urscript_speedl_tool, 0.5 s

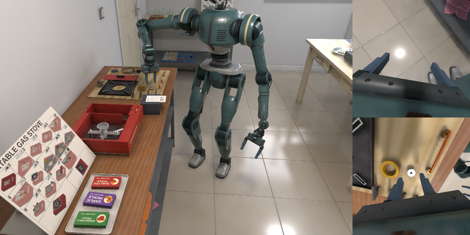R -175 748 1647, 0 100 0, 92 0 39, 43. L 476 1150 1389, -41 84 -34, -60 2 80, 110. Base. Camera 1618, 0 53 85, 100 1 0

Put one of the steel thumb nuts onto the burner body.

speedl(in_tool([0.000, -0.001, 0.006, 0.00, 0.00, 0.00]), a=5) # right
rq_move(154) # right
speedl(in_tool([0.000, 0.000, 0.000, 0.00, 0.00, 0.00]), a=5) # left
rq_move(0) # left
set_base([0.000, 0.000, 0.000])
